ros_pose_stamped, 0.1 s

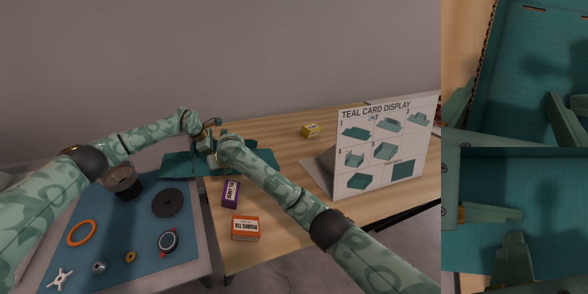R 568 73 18, 44 22 -87, 46 -89 0, 0. L 639 97 23, 22 -44 -87, -97 -21 -13, 74. Base. Head 9 43. Camera 190 13 476, 72 11 -68, 15 -99 0
right_pose: {position: {x: 0.5678, y: 0.0730, z: 0.0178}, orientation: {x: -0.940, y: -0.229, z: -0.247, w: 0.058}}
right_gripper: {position: 0.0000}
left_pose: {position: {x: 0.6386, y: 0.0968, z: 0.0230}, orientation: {x: 0.743, y: -0.618, z: 0.233, w: 0.105}}
left_gripper: {position: 0.0738}
base: {forward: 0.0000, left: 0.0000, turn_left: 0.000}
head: {pan: 0.149, tilt: 0.751}

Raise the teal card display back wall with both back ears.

right_pose: {position: {x: 0.5682, y: 0.0706, z: 0.0063}, orientation: {x: -0.943, y: -0.229, z: -0.237, w: 0.053}}
left_pose: {position: {x: 0.6399, y: 0.0971, z: 0.0175}, orientation: {x: 0.742, y: -0.619, z: 0.236, w: 0.102}}
left_gripper: {position: 0.0731}
base: {forward: 0.0001, left: -0.0001, turn_left: 0.000}
head: {pan: 0.148, tilt: 0.750}
